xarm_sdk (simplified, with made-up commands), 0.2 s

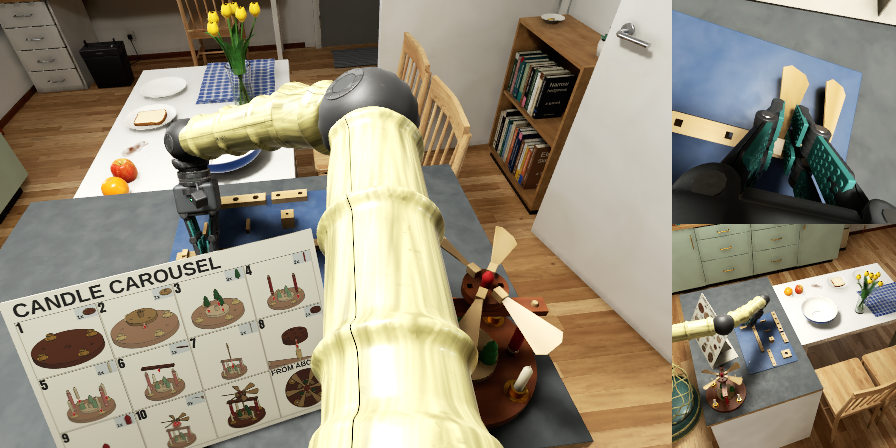R 791 34 53, -46 -2 -89, -3 100 0, 11. Base. Camera 158 -214 698, 73 -3 -69, -8 -100 -4
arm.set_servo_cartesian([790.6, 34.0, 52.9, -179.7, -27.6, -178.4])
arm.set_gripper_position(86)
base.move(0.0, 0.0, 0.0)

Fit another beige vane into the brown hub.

arm.set_servo_cartesian([790.9, 33.8, 74.6, -179.7, -27.5, -178.4])
arm.set_gripper_position(66)
base.move(0.0, 0.1, 0.0)
